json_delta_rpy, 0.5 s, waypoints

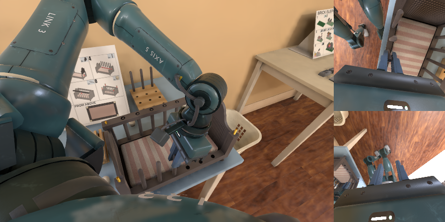R 409 -327 300, -24 6 -97, -25 -97 0, 35. L 263 145 140, -23 13 -96, 51 86 -1, 11. Base. Head 36 45. Camera 95 48 512, 57 42 -71, 59 -81 0

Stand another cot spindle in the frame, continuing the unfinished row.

{"right": {"position": {"x": 0.0, "y": -0.1, "z": 0.0}, "rotation": {"roll": 0.0, "pitch": -0.1, "yaw": 0.0}}, "left": {"position": {"x": 0.0, "y": -0.1, "z": -1.0}, "rotation": {"roll": 0.0, "pitch": -0.1, "yaw": 0.0}, "grip": 0.24}, "base": {"forward": 0.1, "left": 0.0, "turn_left": 0.0}}
